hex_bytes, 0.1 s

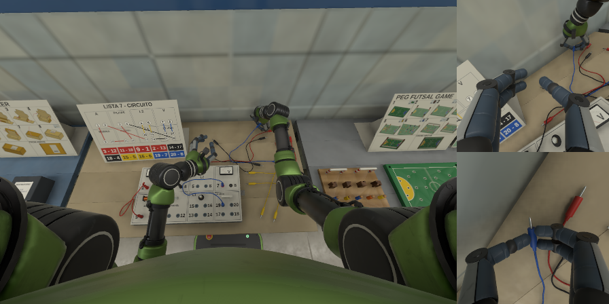R 171 799 592, 5 98 17, 70 9 -71, 6, tips 0 -11 128, 12 11 130, -12 12 130. L -85 605 365, 21 32 92, 79 50 -36, 19, tips 0 19 146, 12 -17 147, -12 -17 147. Base. Head 0 62. Camera 824, 0 88 47, 100 0 0

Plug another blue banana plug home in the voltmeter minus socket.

8037FE7D8800800800FFF800800800800800800800800800800800800800800800D90800800800800800800800800800800800800800800
